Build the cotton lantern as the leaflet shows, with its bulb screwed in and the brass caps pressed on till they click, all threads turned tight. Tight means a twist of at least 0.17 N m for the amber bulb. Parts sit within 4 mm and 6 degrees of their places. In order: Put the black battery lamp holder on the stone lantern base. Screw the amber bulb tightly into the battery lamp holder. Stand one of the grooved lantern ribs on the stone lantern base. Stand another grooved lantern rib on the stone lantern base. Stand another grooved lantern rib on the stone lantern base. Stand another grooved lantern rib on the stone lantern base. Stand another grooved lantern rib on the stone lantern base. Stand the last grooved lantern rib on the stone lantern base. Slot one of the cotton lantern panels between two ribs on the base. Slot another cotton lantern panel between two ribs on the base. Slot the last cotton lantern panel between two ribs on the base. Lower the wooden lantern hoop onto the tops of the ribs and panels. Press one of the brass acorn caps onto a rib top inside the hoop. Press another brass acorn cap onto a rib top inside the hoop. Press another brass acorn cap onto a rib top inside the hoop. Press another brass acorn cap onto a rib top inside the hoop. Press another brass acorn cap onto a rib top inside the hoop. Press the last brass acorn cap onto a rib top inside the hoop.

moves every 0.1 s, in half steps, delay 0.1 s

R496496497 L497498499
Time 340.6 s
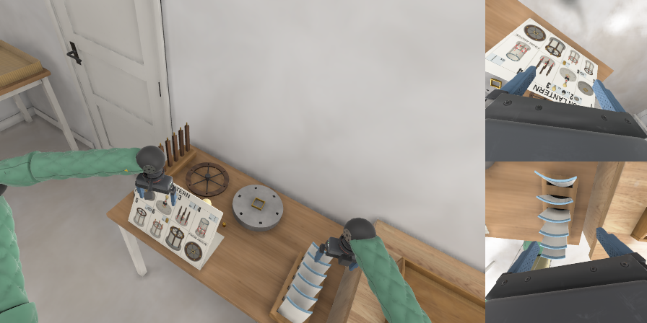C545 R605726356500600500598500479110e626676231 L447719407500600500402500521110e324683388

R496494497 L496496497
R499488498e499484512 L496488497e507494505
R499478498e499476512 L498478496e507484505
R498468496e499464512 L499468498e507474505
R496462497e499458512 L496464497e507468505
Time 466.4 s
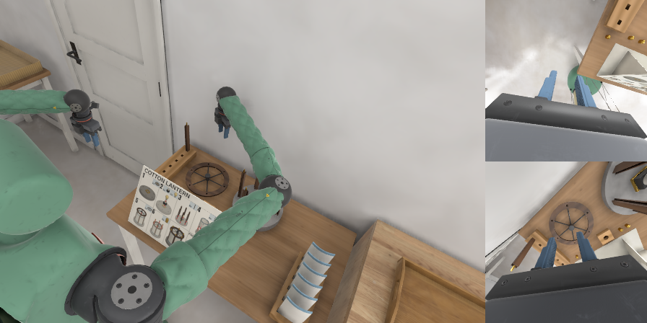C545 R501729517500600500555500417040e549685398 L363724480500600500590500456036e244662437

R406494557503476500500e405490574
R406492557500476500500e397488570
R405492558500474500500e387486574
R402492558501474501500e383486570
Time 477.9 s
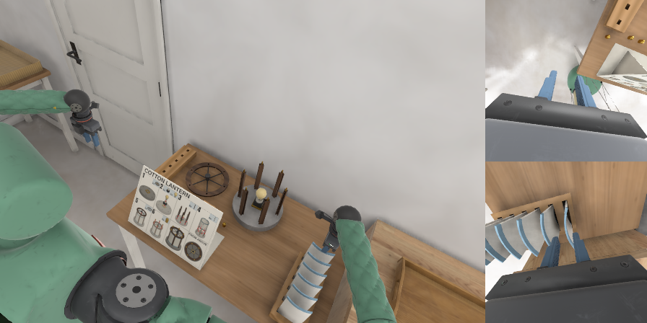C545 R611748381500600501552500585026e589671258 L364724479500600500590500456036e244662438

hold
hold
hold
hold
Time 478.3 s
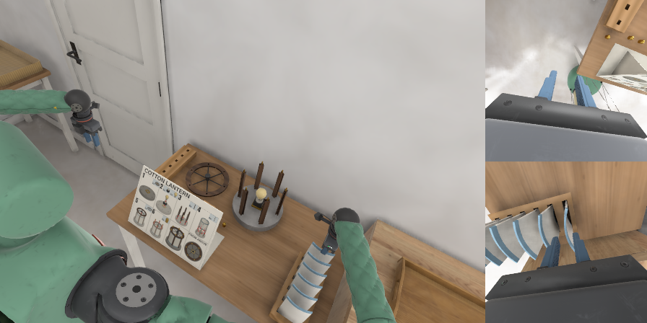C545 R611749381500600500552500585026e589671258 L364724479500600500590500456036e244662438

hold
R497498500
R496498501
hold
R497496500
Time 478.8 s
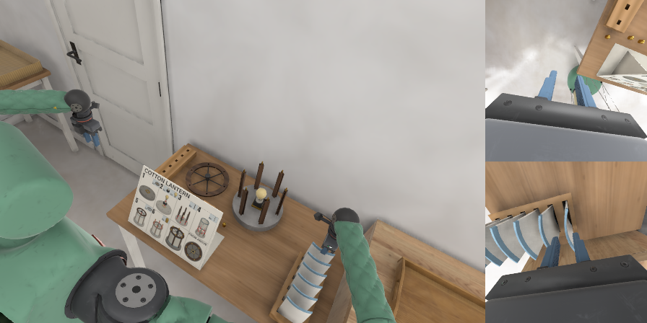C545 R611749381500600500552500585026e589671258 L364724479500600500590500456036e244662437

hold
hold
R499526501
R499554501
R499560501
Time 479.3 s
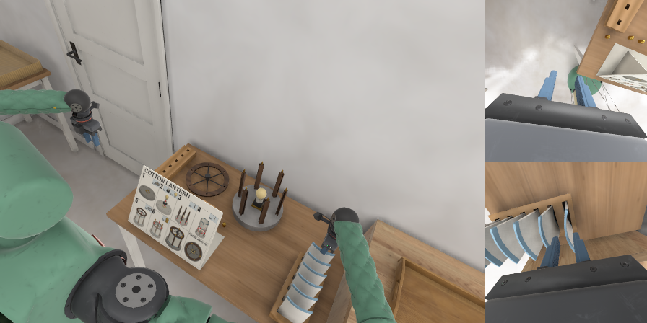C545 R610750382500600501552499585026e589672259 L364724479500600500590500456036e244662437

R500542500
R499520499
R497506497
hold
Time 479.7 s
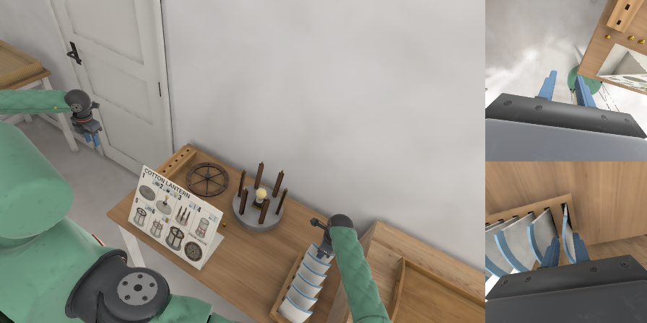C545 R611761382500600500552500585026e589674260 L364724479500600500590500456036e244662437

R499496499500500500480
hold
hold
hold
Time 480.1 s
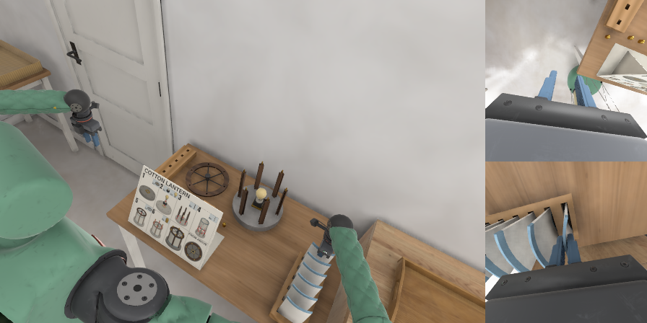C545 R610761382500600500552500585004e589674260 L364724479500600500590500456036e244662437

hold
hold
R497472500
R497448500
R499430499
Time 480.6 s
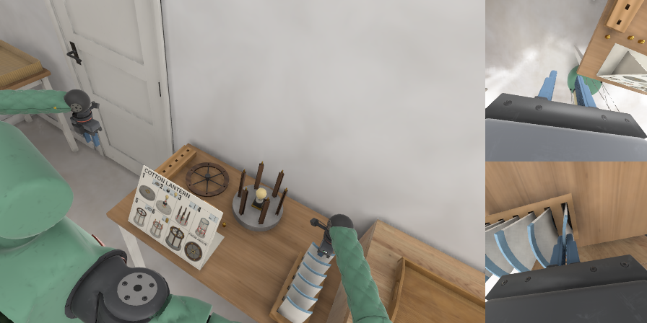C545 R610759382500600500552500585004e589674260 L364724479500600500590500456036e244662437

R496424498500498500500
R488414511500484500500
R479406527500470500500
R465410545500462500500e513492542
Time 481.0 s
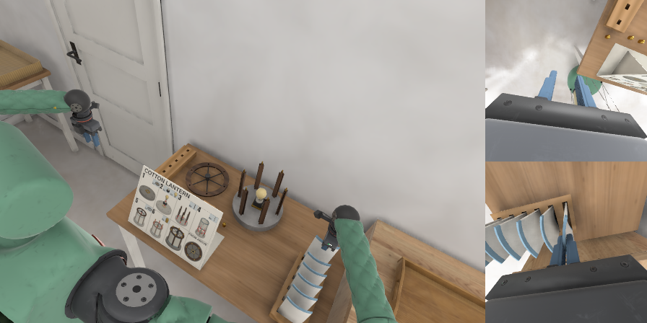C545 R610744383500600501549500587004e589671258 L364724479500600500590500456036e244662437

R456416555499460499500e516490558
R448424565499458499500e517500568
R444430569500458500500e517502573
R444436569500460500500e515504577
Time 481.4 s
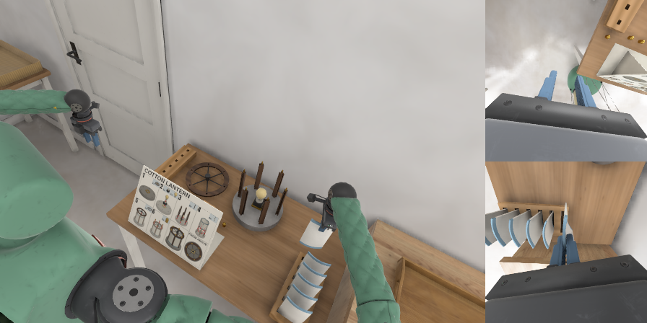C545 R600725395500600500519500598004e592669270 L364724480500600500590500456036e244662438

R443436572500460500500e515498583
R442440573500460500500
R442442573500460500500
R440440574500460500500
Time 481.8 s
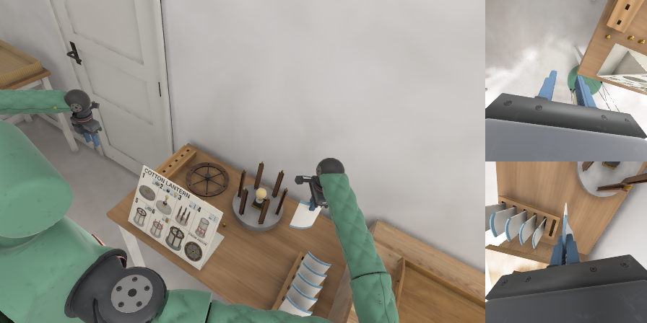C545 R589713410500600500490500600004e595669287 L364724479500600500590500456036e244662437

R442444573500460500500
R442446573500460500500e501490601
R443446572501460501500e499486598 Le506500510
R448452565501464501500e496486589
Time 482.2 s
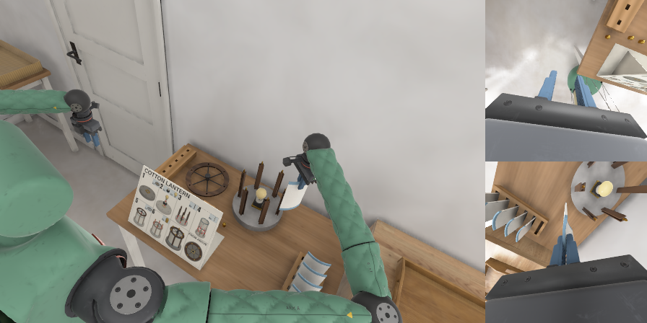C545 R577702426500600500462500593004e595666305 L364724480500600500590500456036e244661437

R456464556500470500500
R471486537500480500500
R485510516
R499516501
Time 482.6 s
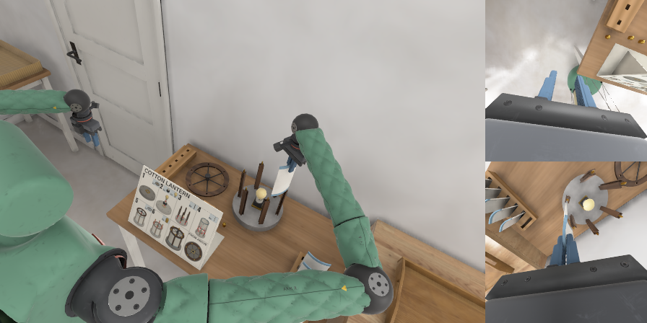C545 R569696437500600500446500584004e594665315 L363724480500600500590500456036e244662437

R502506496503498500500
hold
R500498497500500500500
hold
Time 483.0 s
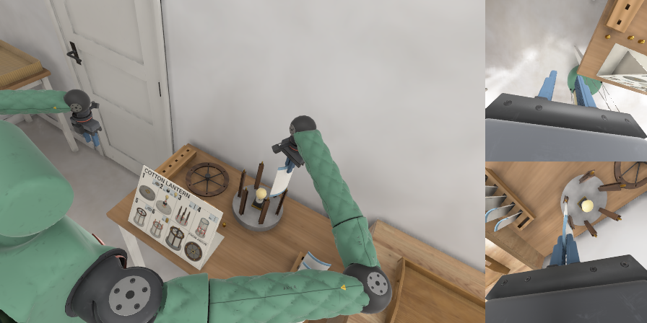C545 R568699437500600501444499583004e594666314 L363724479500600500590500456036e244662437

hold
hold
hold
R502496493
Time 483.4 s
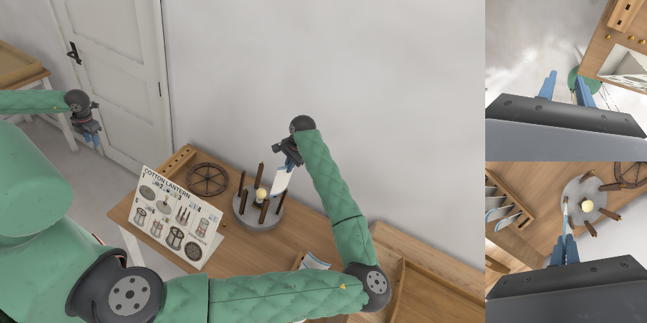C545 R568699437500600500445500583004e594666315 L363724480500600500590500456036e244662437

R503496492
hold
R502498496
hold
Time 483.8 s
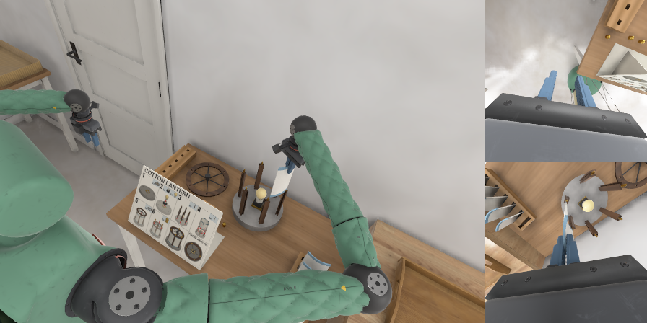C545 R569699437500600500445500583004e594666314 L363724480500600500590500456036e244662437

hold
R500500497
R500502497
R501506499
R503508497
R503510497
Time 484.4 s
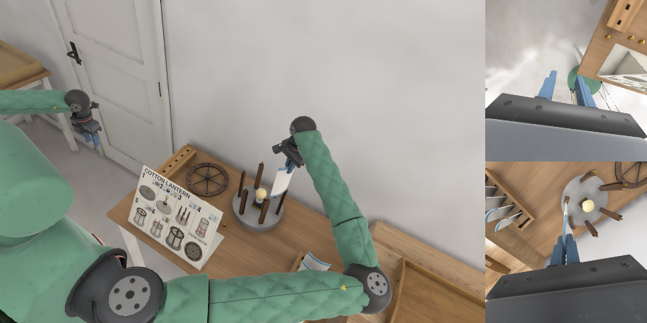C545 R569700437500600500445500583004e594666314 L363724480500600500590500456036e244662437

R502510496
R500508497
R500508497
R500508497
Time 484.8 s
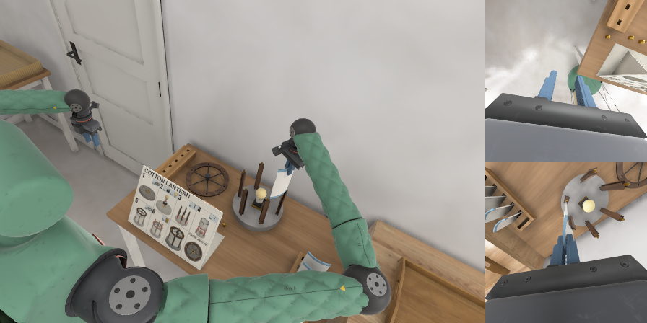C545 R569702437500600500445500583004e594668314 L363724480500600500590500456036e244662437

R500510497
R500508497
R500508497
R500508497
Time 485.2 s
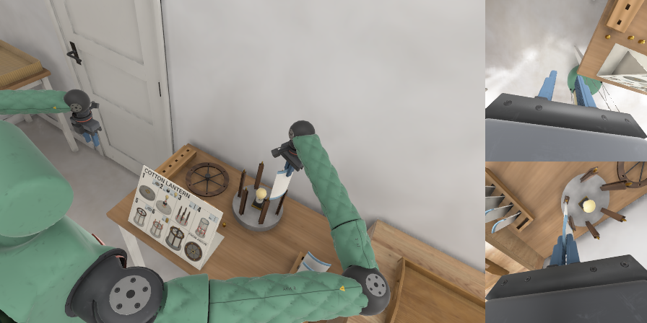C545 R569704437500600500445500583004e594668314 L363724480500600500590500456036e244662437

R500508497
R500508497
R502508496
R500510494
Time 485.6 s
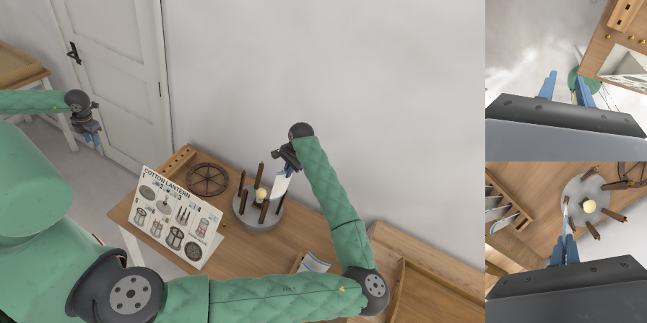C545 R569707437500600500445500583004e594669314 L363724480500600500590500456036e244662437

R499510496
R500508497
hold
hold
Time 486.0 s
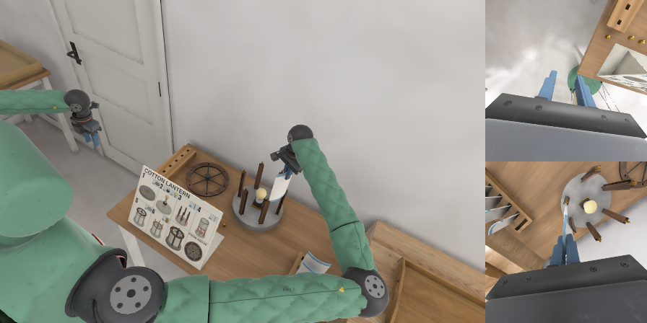C545 R569709437500600500445500583004e594670314 L363724480500600500590500456036e244662437

hold
hold
R500534497
R500572497e498522504
R500600497
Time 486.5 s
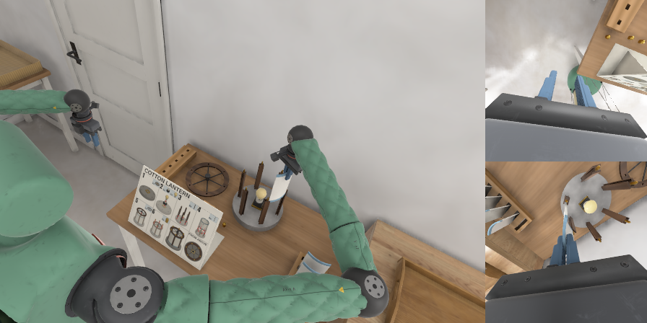C545 R569714437500600500445500583004e594672313 L363724480500600500590500456036e244662437

R500602497
R500610497
R502608496
R502594496
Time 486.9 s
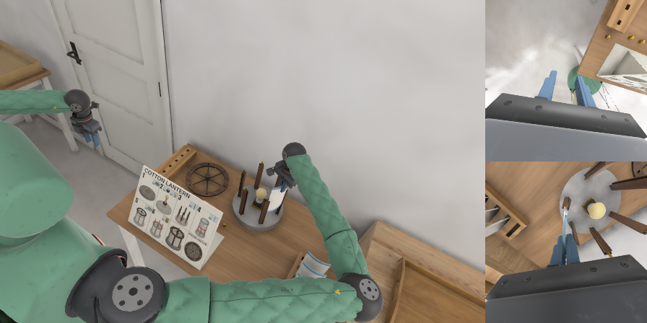C545 R569733437500600500445500583004e594678313 L363724480500600500590500456036e244663437

R500580497e494530514
R499556499e495520512
R500540497500500500518e497512511
R500520497e498508510
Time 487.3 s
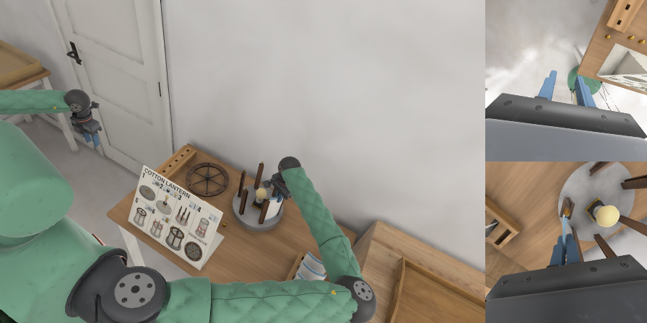C545 R569750437500600500445500583004e593684313 L363724480500600500590500456036e244662437

Re498506510
hold
R500492497
R500466497
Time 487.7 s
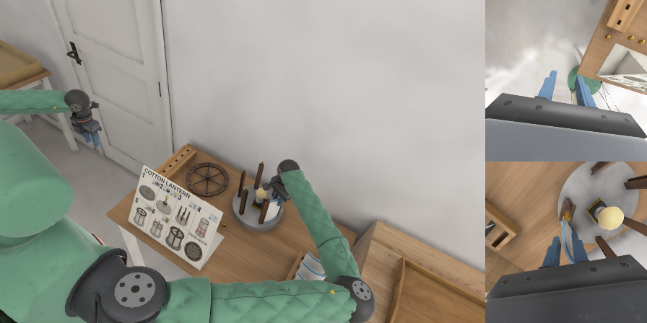C545 R569753437500600500445500583022e593685313 L363724480500600500590500456036e244662437

R502438496
R506432486501508499500
R513444472500516500504
R526462448500526500500
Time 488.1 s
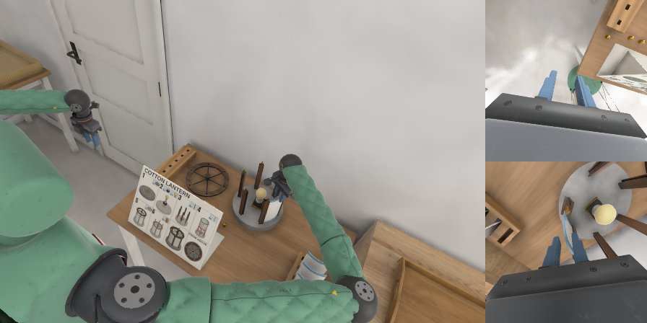C545 R570743435500600500448500585022e594681310 L363724480500600500590500456036e244662437

R537474430500532500500
R544486418500538500500
R545492415500540500500
R543496416500540500500e499486426
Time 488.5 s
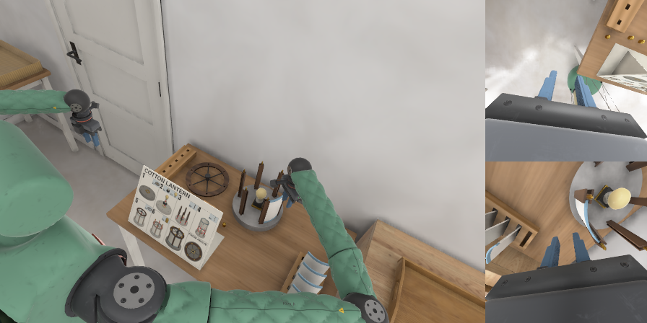C545 R576738424500600500465500594026e594679298 L363724479500600500590500456036e244662437

R542498417500538500500e497480428
R543498416500538500500
R542502415499538501500
R540500419501538501500
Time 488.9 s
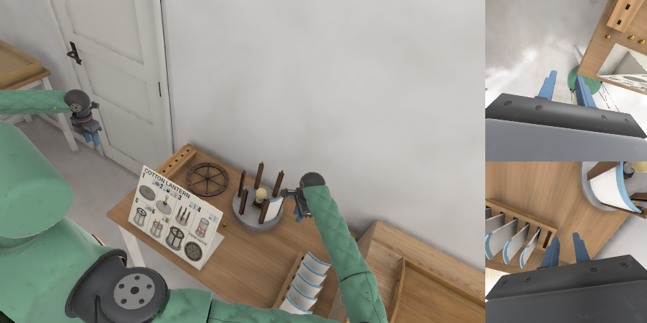C545 R585738407501600500493500600026e594675280 L363724479500600500590500456036e244662437

R542504417500538500500
R542504417500536500500
R542506417500538500500
R542510417500538500500
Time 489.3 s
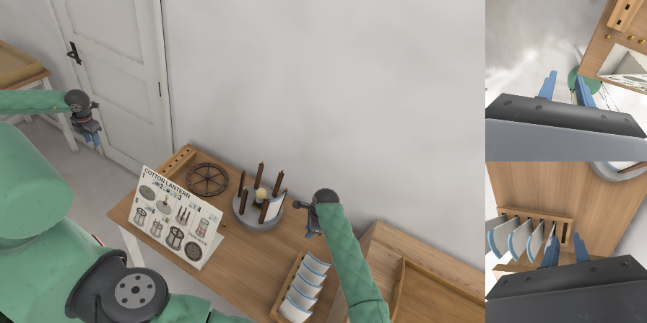C545 R594739390500600500520500598026e591672264 L364724479500600500590500456036e244662437

R540512422500536500500
R534520433500534500500
R526526445500530500500
R515530468500518500500
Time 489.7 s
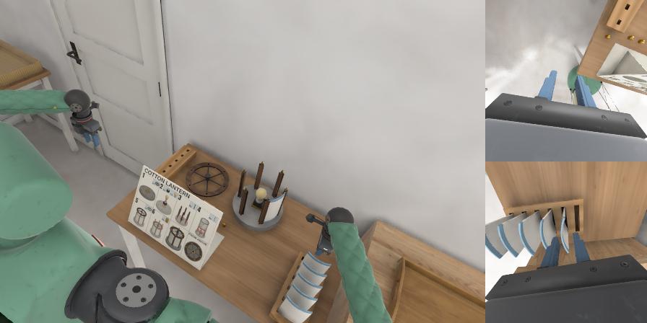C545 R602742375500600501545499589026e586668250 L364724479500600500590500456036e244662437

R505530488500508500500
R499520499
R497506500
hold
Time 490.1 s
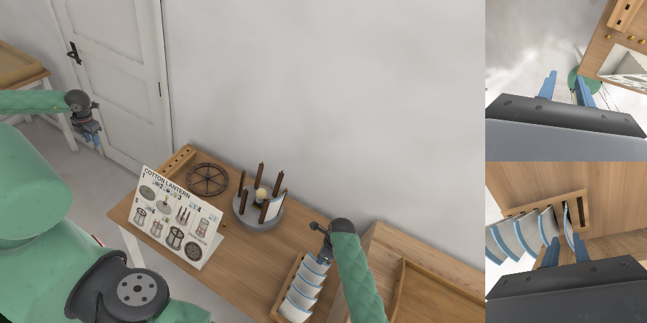C545 R604749371500600501552499585026e585668248 L364724479500600500590500456036e245662438

hold
hold
hold
hold
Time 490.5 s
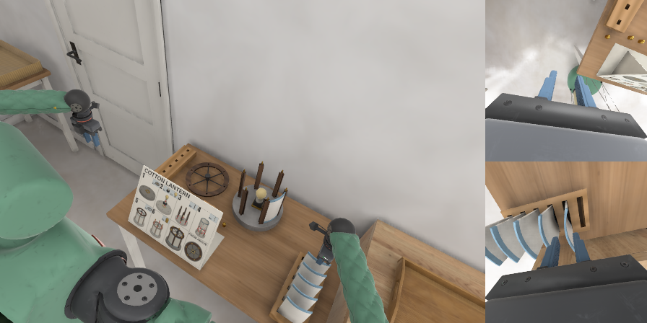C545 R604749370500600501552499585026e585668247 L364724479500600500590500456036e244662438

R497496503
hold
hold
hold
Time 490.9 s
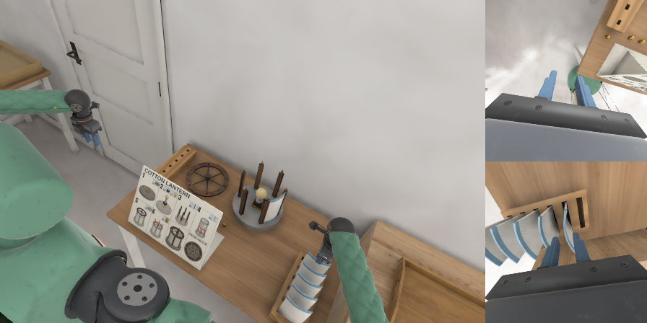C545 R604748371500600501552500585026e586668248 L364724479500600500590500456036e244662438

R497518500
R496538501
R496546501
R499542501
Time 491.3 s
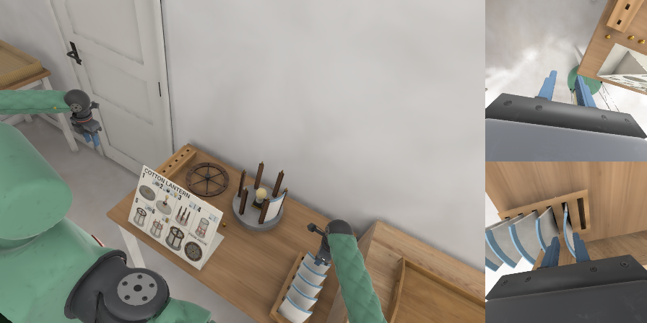C545 R604754371500600500552500585026e586669249 L364724479500600500590500456036e244662438

R500532500
R499522499
R497508497
hold
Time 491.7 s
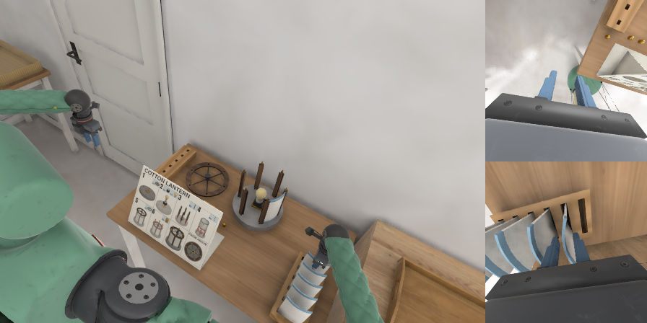C545 R604761371500600501552500585026e586671250 L364724479500600500590500456036e244662437

hold
R500496500500500500480
hold
R497498500
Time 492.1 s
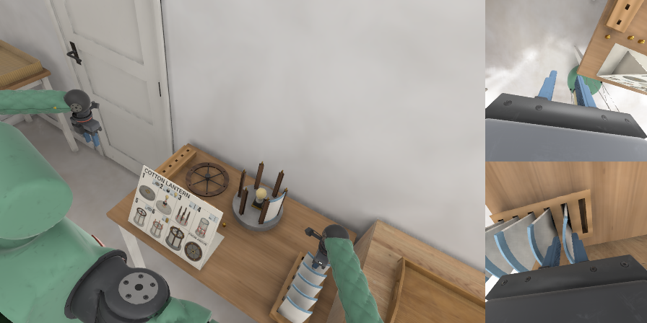C545 R604760371500600500552500585005e586671250 L364724479500600500590500456036e244662438

hold
hold
R499498499500500500500
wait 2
R499474499
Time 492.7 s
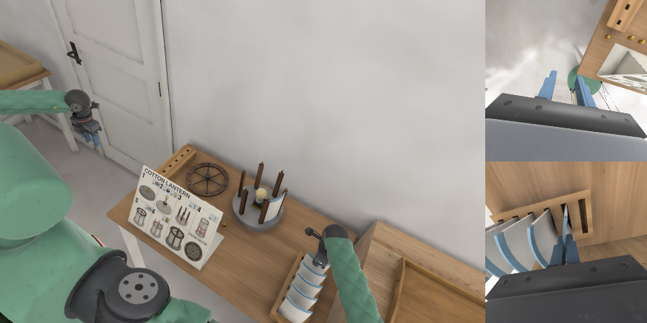C545 R604760371500600500552500585004e586671251 L364724479500600500590500456036e244662438

R499450499
R499436499
R496434501
R487422509
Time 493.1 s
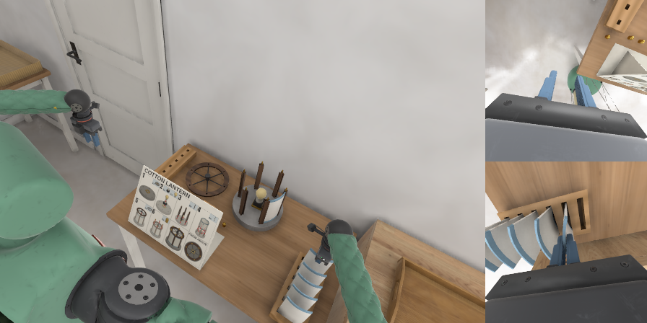C545 R604751371500600500552500585004e586670249 L364724479500600500590500456036e244662438

R478410520500498500500
R461412537e514496533
R447420552e518502551
R440426562500498500500e522504564
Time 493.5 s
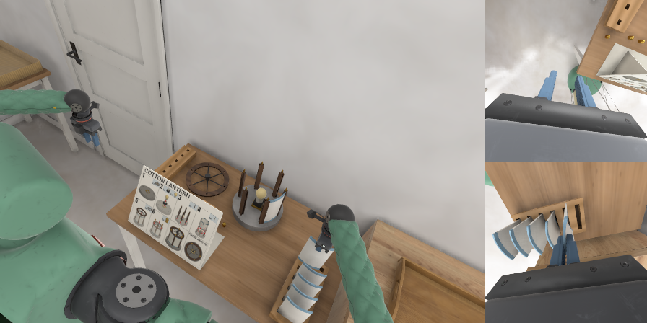C545 R598735377500600500552500586004e586668250 L364724479500600500590500456036e244662438

R437432564500496500500
R437438564
R434440567500498500500
R434444567500498500500
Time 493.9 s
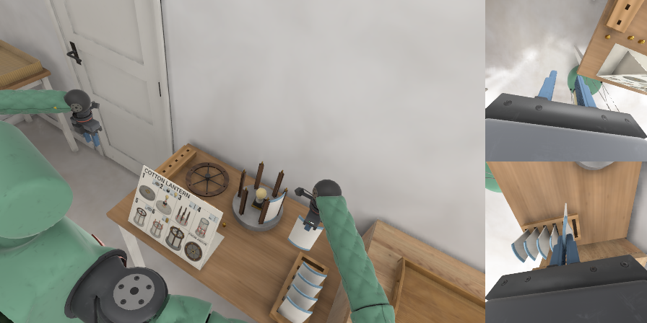C545 R586722390500600500550500587004e590669262 L364724480500600500590500456036e245662438

R431444570e520500595
R429448568500496500500e517500597 Le506500510
R432448568e513502601
R429448571e511500603
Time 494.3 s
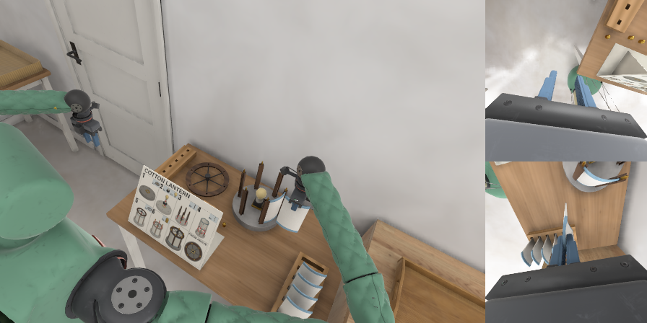C545 R572711405501600500548500588004e594669278 L364724480500600500590500456036e244663437

R431452570500498500500
R431450570
R429450571501496501500
R431456570
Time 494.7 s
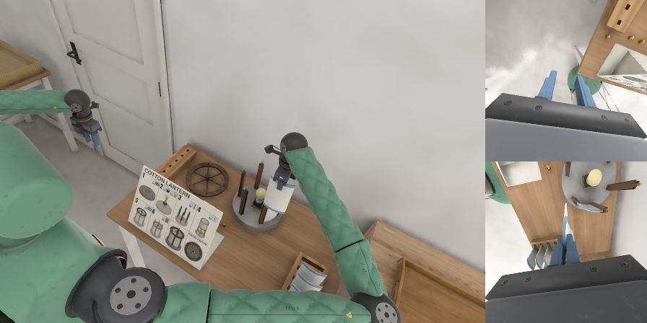C545 R556700422500600500547500588004e595668304 L363724480500600500590500456036e244663437

R435464566e491490604
R441474558500498500500
R452488545
R473510524
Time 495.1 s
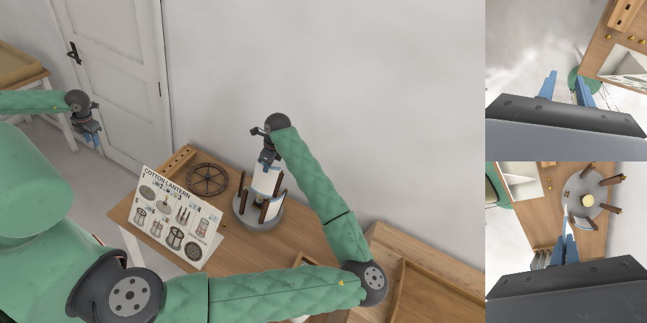C545 R544695433500600500545500589004e594666318 L363724480500600500590500456036e244663437

R493524507
R502520496
hold
hold
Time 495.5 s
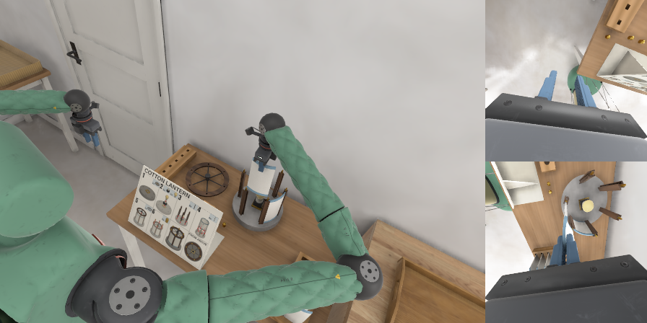C545 R542699436500600500545500589004e593668322 L363724479500600500590500456036e244663437

hold
hold
hold
R503498495
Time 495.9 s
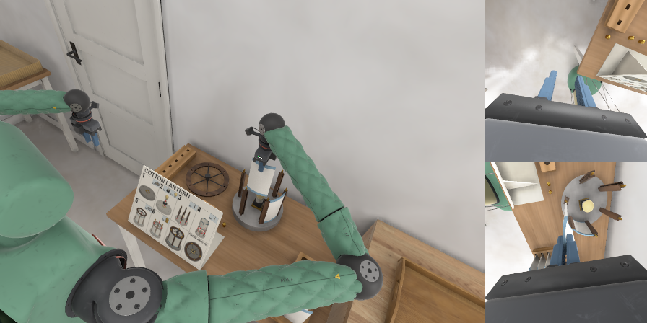C545 R542699436500600500545500589004e593668323 L363724480500600500590500456036e244663437

R505500493
hold
hold
hold
